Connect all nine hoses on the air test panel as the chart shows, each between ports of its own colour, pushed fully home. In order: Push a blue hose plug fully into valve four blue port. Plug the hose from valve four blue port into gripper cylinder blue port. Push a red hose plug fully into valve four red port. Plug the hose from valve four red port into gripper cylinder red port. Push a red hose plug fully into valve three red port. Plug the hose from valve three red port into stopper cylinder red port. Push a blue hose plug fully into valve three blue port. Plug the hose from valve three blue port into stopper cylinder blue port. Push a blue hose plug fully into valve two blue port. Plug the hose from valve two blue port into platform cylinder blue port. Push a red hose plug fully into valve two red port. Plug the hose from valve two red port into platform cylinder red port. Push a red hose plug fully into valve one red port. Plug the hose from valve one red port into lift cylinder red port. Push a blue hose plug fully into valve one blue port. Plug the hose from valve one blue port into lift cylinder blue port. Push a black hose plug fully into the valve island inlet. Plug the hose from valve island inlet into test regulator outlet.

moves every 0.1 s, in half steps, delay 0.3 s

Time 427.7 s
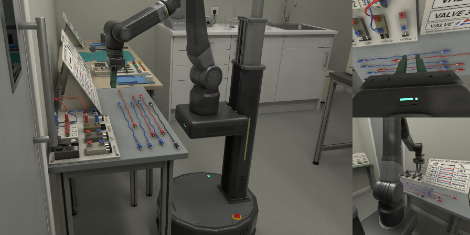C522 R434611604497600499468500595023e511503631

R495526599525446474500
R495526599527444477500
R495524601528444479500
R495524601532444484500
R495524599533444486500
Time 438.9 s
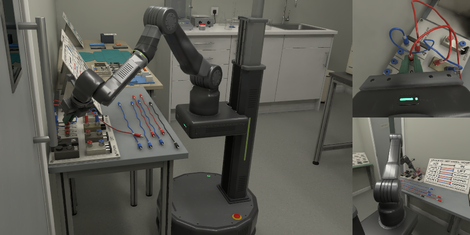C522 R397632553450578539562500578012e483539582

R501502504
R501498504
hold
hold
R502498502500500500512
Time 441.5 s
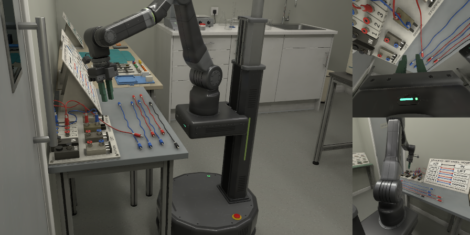C522 R440613562524596485554500584023e496513613

R536570513471494450500
R529562510476494457500
R521546508482496468500
R515526505489498482500
R509510504496500491500
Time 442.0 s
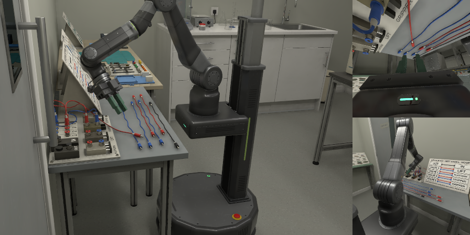C522 R450627565561572466549500587023e482520612

R504502503
hold
hold
hold
R518512493500498500500
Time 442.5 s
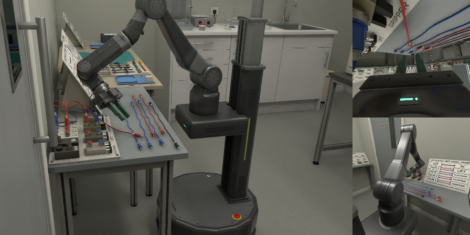C522 R452632566569562462548500588023e473527611

R534524482500496500500
R545532476500496500500
R547534477500496500500
R540532481
R529530485500498500500
R518524493
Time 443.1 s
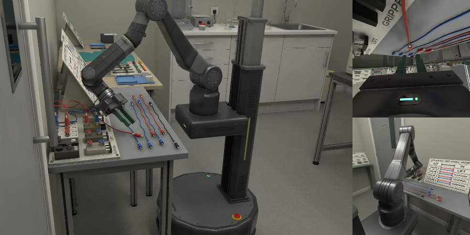C522 R460638562570561464545500589023e474529606

R511520498
R508512502
R507508505
R508504512
R508502514
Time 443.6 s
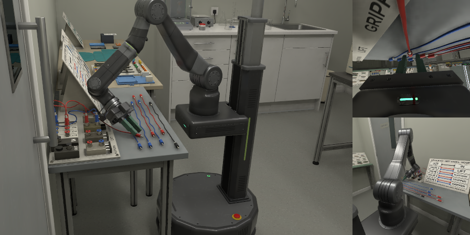C522 R465645559571561465545499590023e473532602

R506502511
R504504509
R503504507
hold
hold
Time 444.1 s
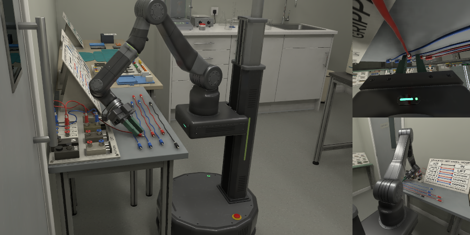C522 R466646562571561465545499589023e473531603

hold
R502500500500500500476
hold
hold
hold
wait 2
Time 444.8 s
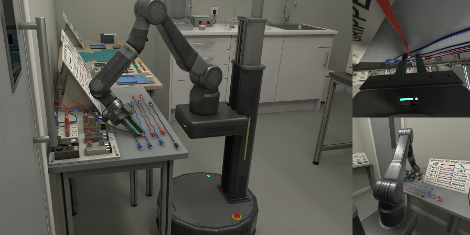C522 R466646562571561465545500589013e473532603

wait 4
R502476502503500507500
R499452504508502514500
R489432512515504529500
R473428523522506543500
R457426534527506552500
R445430540529508552500
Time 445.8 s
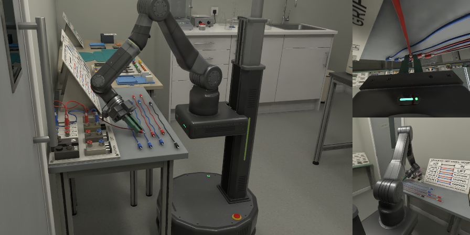C522 R466640562566568467546499589011e482523607

R437436543531508553500
R432442544533508553500
R425452539533508553500
R416462533533508553500
R407474527533508553500
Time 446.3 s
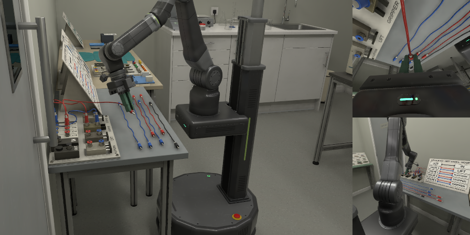C522 R453622572526595485552499585011e503508618

R402480522535508552500
R400484522535506552500
R400488522535506552500
R410502523532506545500
R422522526528506536500
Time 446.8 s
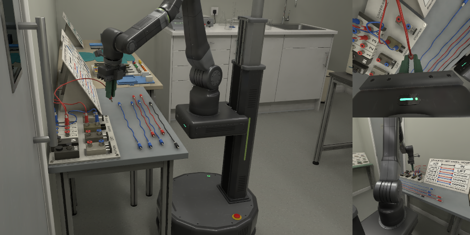C522 R429613579481597515558499581011e505509615

R444540526518504524500
R463552523510502514500
R478552520505500507500
R485548515503500505500
R494538509
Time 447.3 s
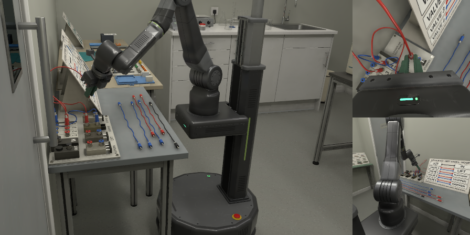C522 R410617585455581536562500578011e496515607

R499526504
R502514502
hold
R502500502
hold
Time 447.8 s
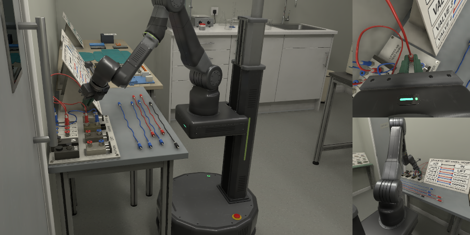C522 R407628588452578539562500578011e489520603

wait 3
R502504500
R500508500
R500512500
R502512502
R502512502
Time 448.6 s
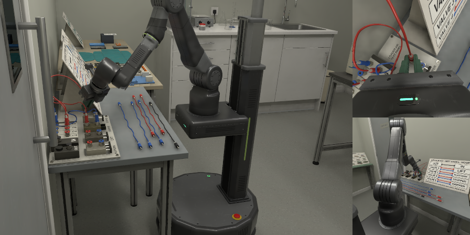C522 R407629588452578539563500578011e489520603

R502512502
R502510502
hold
hold
R502512502
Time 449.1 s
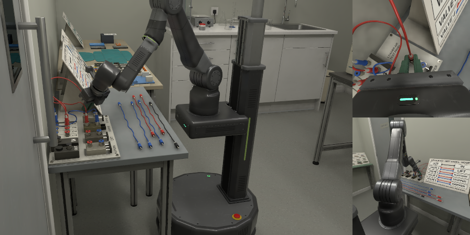C522 R407632587451578539562500578011e488522601

R502522502
R502528502
R502532502
R504526503
R502524502
R501512504
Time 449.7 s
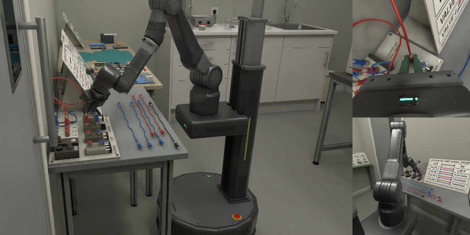C522 R407634587450577539562500578012e487523600

R501502504
R501498504
R504498503
hold
hold
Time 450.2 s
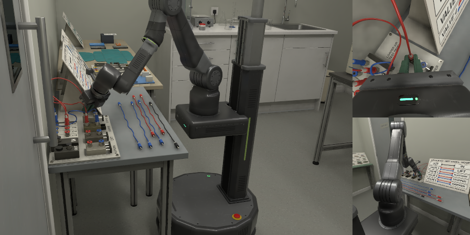C522 R407634587451578539562500578011e487523601

R504498503500500500512
hold
hold
hold
hold
hold
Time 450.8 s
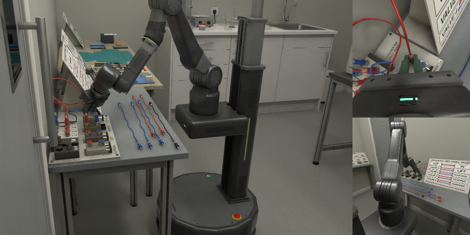C522 R407634587451578539562500578011e487522601

R507486495
R521466486
R535444476
R545430468498498498500
R546428474494484491500
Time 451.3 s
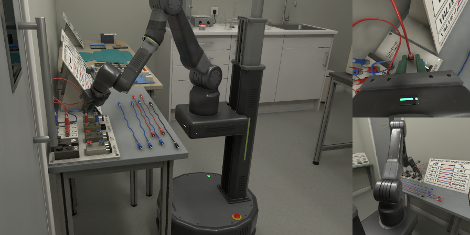C522 R409631586451578539562500578023e490521602

R543436490489466482500
R538448505487452473500
R534458513486446469500
R533468519488446467500
R532478526492446466500
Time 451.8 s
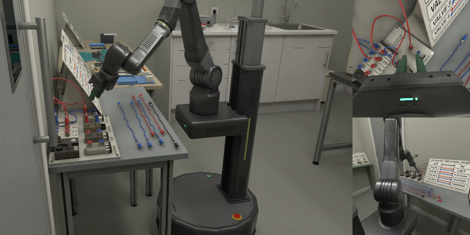C522 R420614581454586523544499590023e504509613

R532488535496446467500
R532494543501444465500
R534498547505444464500
R532502547507444465500
R527508548510446467500
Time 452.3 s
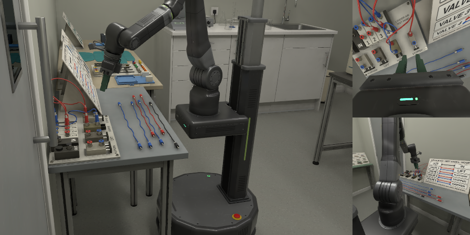C522 R428609589478597499495499600023e511504627

R521514549514446468500
R515520548516444469500
R509524549520444471500
R507528550523446474500
R507530550525446476500
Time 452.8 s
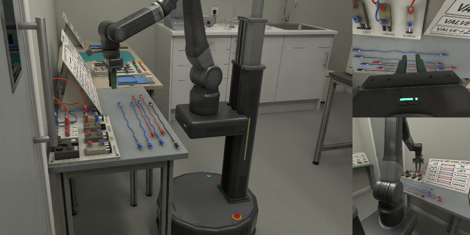C522 R435612601507600505446500584023e504506627

R505530550527446479500
R505528550530446481500
R505526550531446486500
R505528550533444488500
R503528549534444492500
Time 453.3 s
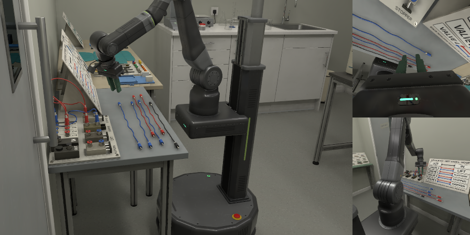C522 R436620614519592535412500548023e494511620

R503528549533446496500
R503526547533446498500
R503526547534446503500
R502522541530452504500
R502518533522462504500
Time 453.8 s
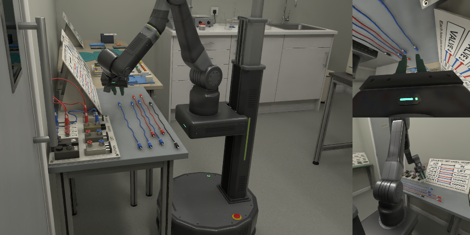C522 R436627627499575566400500499023e492514614

R502512521513476505500
R502506511506488503500
R501500504502496502500
hold
R502498502500500500500
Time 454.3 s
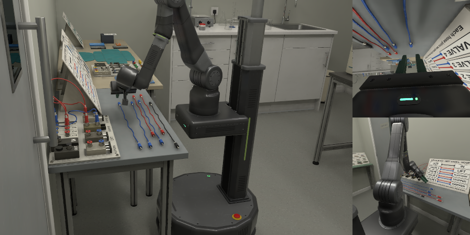C522 R437632634476562575405500469023e491516611

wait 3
R496514520
R491528537
R486538550500502500500
R486542550
R490540541
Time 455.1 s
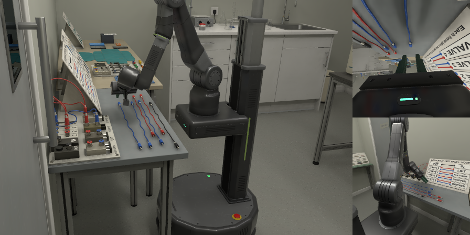C522 R436634637476562575405500469023e487517611

R492534529
R497528518
R500522510
R501512504
hold
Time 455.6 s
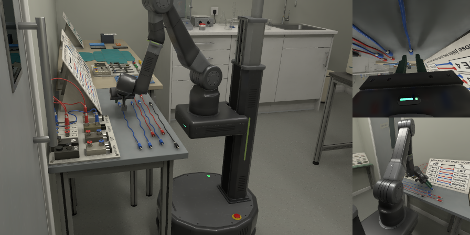C522 R433644647476562575405500470023e477523613

hold
hold
hold
R502500502500500500477
hold
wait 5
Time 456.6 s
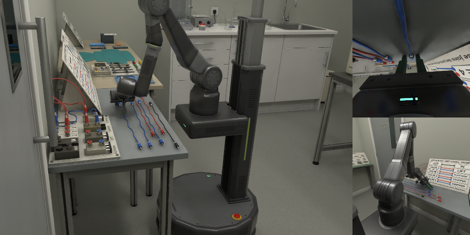C522 R433646648476562575405500470023e475524613

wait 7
R500500500
hold
hold
hold
R502476500496508499500
R502450498490516498500
R503436484482532499500
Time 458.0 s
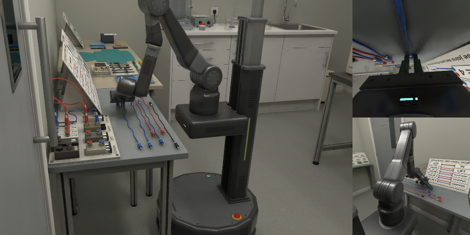C522 R433646648476562575405500470011e475525613

R507438465474546497500
R509446441470554496500
R510452425467556500500
R510454416467556504500
R510454418468556506500
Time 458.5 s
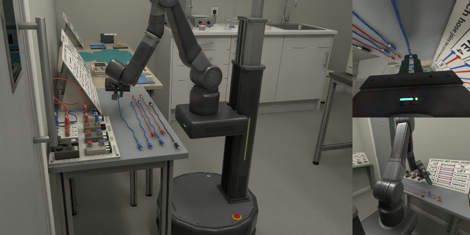C522 R433632641500575566400499501011e486515619

R508454418470558508500
R508454418469558512500
R508454418470556517500
R505454420474556519500
R499460418475558522500
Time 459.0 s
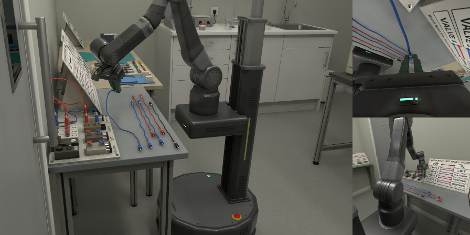C522 R435620619520591536414499551011e493511622

R489468418477558524500
R475480420481556527500
R462490421484556530500
R454496420486556530500
R452498422488556532500
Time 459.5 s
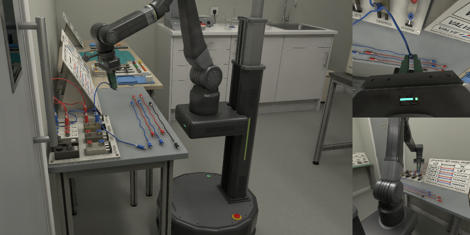C522 R433611597511599507450499587011e501507624

R452500423494556533500
R452498423496556534500
R450498421499556535500
R450498423503556535500
R452498423508556534500
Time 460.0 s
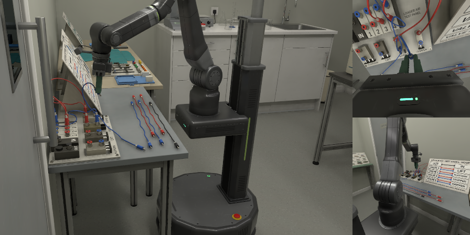C522 R420610576483599501500499600011e501510617

R452498423510554532500
R452498423512554531500
R450502429515554529500
R446516451514546523500
R441534476513534517500
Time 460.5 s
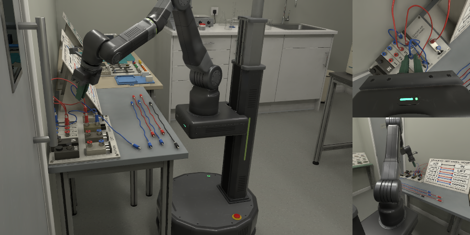C522 R407610555461589523550499587011e493522597

R443544499510522512500
R451546511507514507500
R461544513503510505500
R469542512503508505500
R482536507
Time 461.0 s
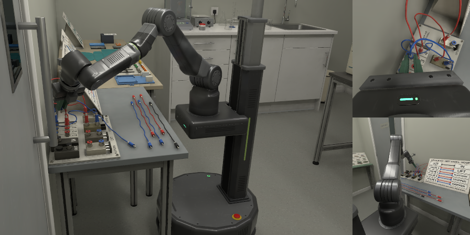C522 R392619549459580544573499569011e481542581

R495528503
R502514502
R500508502
hold
hold
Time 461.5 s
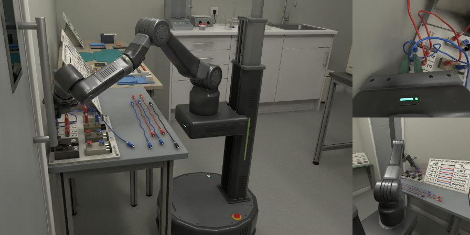C522 R388627550459578547575500566011e476549579

hold
hold
hold
hold
hold
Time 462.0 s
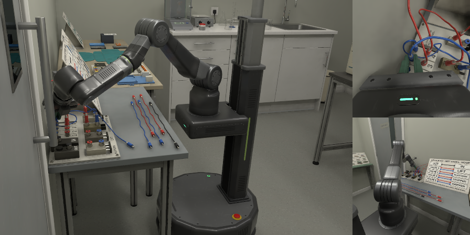C522 R388628550459579546575500566011e476549579

hold
hold
R501496504
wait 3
R502502500
R502508500
R502512500
R502510502
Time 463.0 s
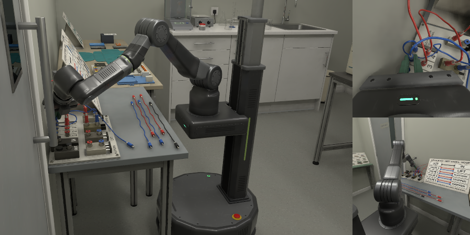C522 R388628550459579547575500566011e476549579

R502510502
R502512502
hold
R502508502
hold
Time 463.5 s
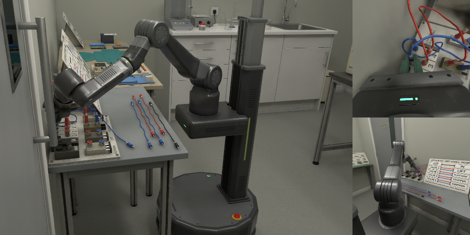C522 R388630550459578547575500566011e476550578

hold
R502514502
R501522504
R501528504
R501534504
